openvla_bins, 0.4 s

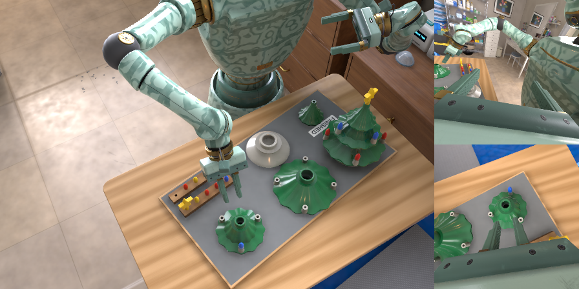R 39 133 1119, 23 88 42, -92 34 -20, 27. L 313 -303 1171, -98 17 13, -8 -84 54, 110. Base. Camera 1115, -5 -57 -82

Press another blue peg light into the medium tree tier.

119 92 179 137 110 109 62 128 128 128 128 128 128 255 128 128 128
